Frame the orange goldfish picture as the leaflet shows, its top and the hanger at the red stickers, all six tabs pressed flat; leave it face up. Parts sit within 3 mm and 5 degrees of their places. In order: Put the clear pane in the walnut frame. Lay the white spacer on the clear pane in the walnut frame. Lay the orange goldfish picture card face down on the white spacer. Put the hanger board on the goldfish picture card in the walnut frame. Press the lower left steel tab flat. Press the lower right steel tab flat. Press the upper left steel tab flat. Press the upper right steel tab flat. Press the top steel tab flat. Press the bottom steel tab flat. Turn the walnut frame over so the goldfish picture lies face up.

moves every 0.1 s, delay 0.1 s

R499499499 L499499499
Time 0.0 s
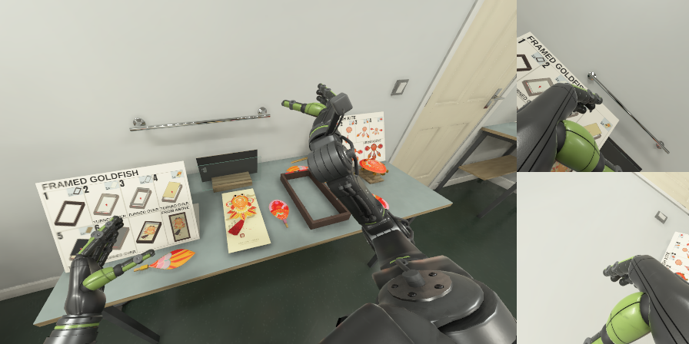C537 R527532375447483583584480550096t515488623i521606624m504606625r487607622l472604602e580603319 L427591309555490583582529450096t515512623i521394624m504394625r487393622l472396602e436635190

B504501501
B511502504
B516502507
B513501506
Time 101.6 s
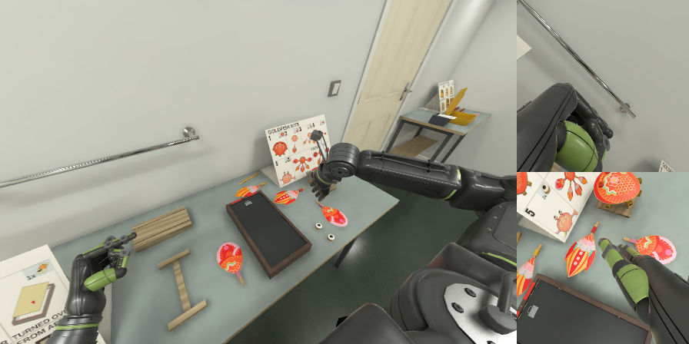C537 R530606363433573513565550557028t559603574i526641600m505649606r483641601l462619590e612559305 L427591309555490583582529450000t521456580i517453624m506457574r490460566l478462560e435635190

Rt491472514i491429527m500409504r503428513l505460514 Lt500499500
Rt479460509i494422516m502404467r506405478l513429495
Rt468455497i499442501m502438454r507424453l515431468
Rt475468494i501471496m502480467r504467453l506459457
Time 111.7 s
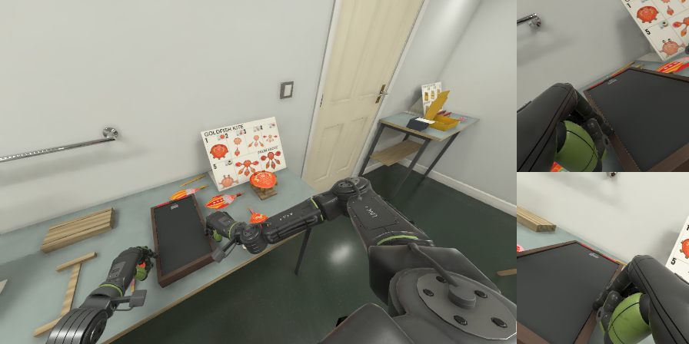C537 R451641344447584514442452566000t521544580i517546624m506543575r490540566l478539559e562585336 L414642322514584553530547417000t521455580i517449625m506457574r490460566l478462560e412630203

R496504496 Li500501500
R496505496i499503501 L500501500
R497506496 Li500502499
R498506497i499504501 Li501505498
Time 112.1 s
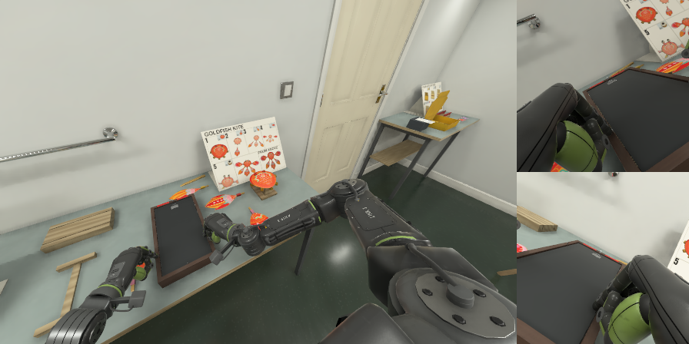C537 R450642343447583514442452566000t521544580i517547624m506543575r490540566l478539559e560587336 L414642322514584553530548417000t521455580i517449625m506457574r490460566l478462560e411630202

R499505498
hold
Ri499503501 Li501506498
Ri499504501
Li501506498
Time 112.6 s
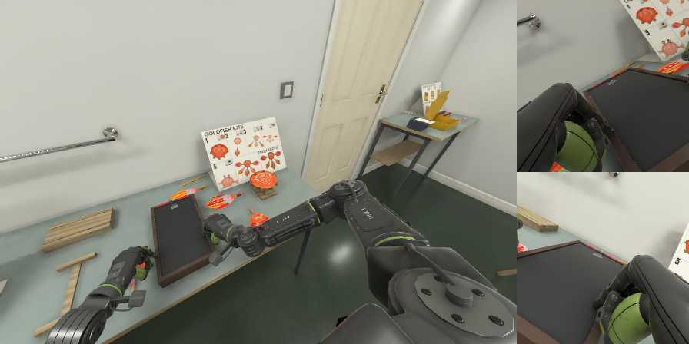C537 R450642343446583514443452566000t521544580i517548625m506543575r490540566l478539559e560587336 L414642323514584553530548417000t521455580i517450625m506457574r490460566l478462560e411630203

Ri500502500 Li501506498
L500501499i501508497
Ri500503501 L500499499i501507497
L500497499i501507497
Ri499503501 L499496500i501505498
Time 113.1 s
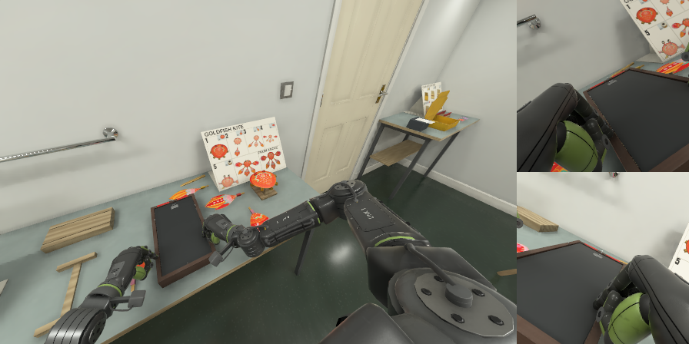C537 R450642343446583514443452566000t521544580i517548625m506543575r490540566l478539559e560587336 L414641322514584553530548417000t521455580i518455623m506457574r490460566l478462560e411629203

Ri499502500 L499496501i500501500
Ri499500500 L500497502i499497502
Ri500500499 L502498502i499496502
Ri501495498 L504499502i499497501
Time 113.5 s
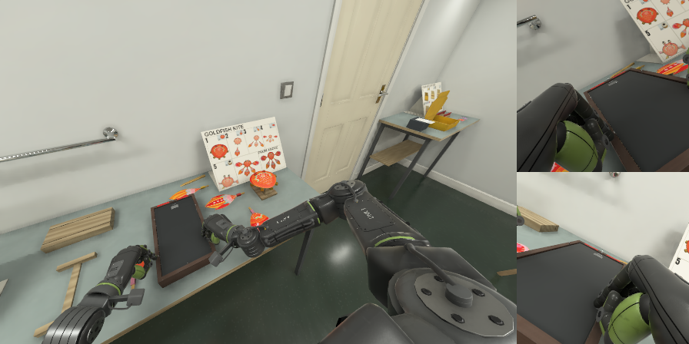C537 R450642343446583514442452566000t521544580i517551625m506543575r490540566l478539559e560588336 L414640323514584553530547417000t521456580i518456623m506457574r490460566l478462560e411629203

Ri500498499 L505500502i500498501
Ri500498499 L505500502i499497501
L505501503
Ri500499499 L505501503i499497501
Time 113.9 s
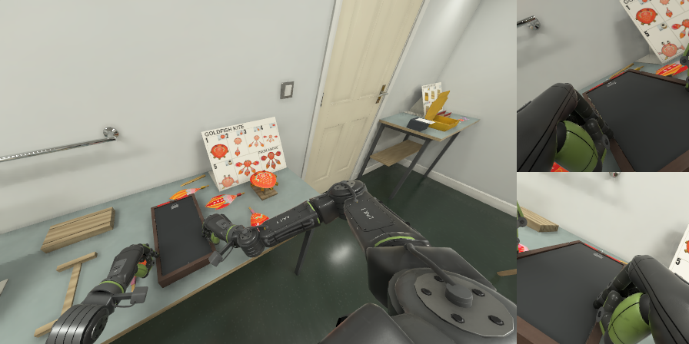C537 R450642343446583514443452566000t521544580i517549625m506543575r490540566l478539559e560588336 L415640324514584553530547417000t521456580i518454624m506457574r490460566l478462560e412630204

L506502502i499496501
L505504502
L505505502
Ri500498499 L504506501i499496501
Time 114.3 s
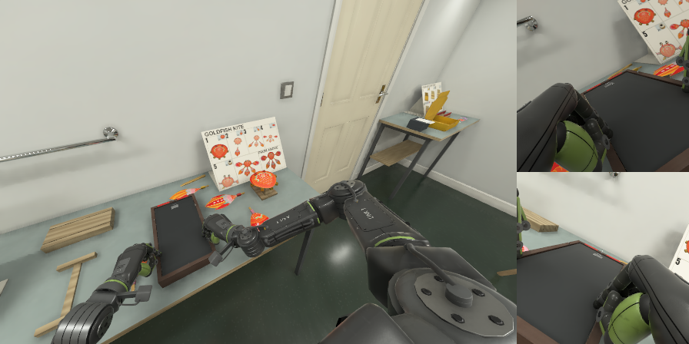C537 R449642343446583514443452566000t521544580i517549625m506543575r490540566l478539559e560588336 L417641324514584553530547417000t521456580i517453624m506457574r490460566l478462560e414631205

R501501499 L503503500
R501497498 L502497500i499495502
R501491499 L501489500
R501483500i500500499 L500481501i499497501
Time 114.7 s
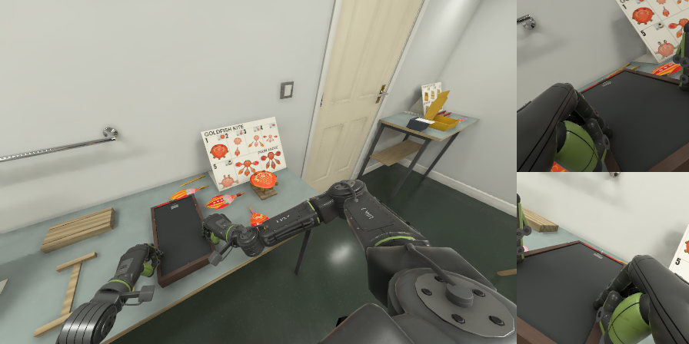C537 R449642343447583514442452566000t521544580i517547624m506543575r490540566l478539559e560587336 L418642325514584553530547417000t521456580i517452625m506457574r490460566l478462560e415631205

R497480509e498483506 L494481507i500502500
R490484521 L486485518
R484490534i500501500 L478491530i501503499
R481496543 L472496538i500501500
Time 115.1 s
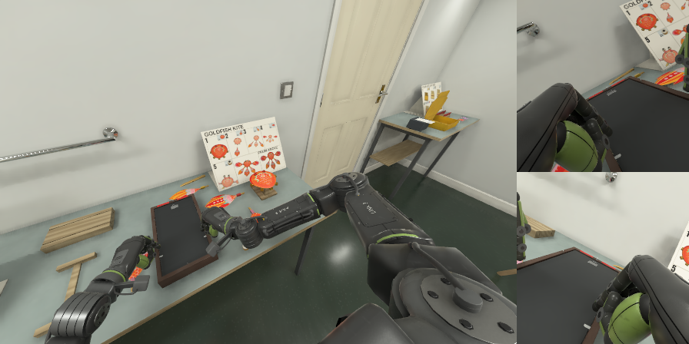C537 R447635347447583514442452566000t521544580i518545623m506543575r490540566l478539559e558582338 L415635329514584553530547417000t521455580i517451625m506457574r490460566l478462560e411630211

R479497548i499503501e478492505 L469498541i500501500
R479498548e474491505 L468498541
R480498544i500502501 L470499539
R482500540500501500500 L473501536
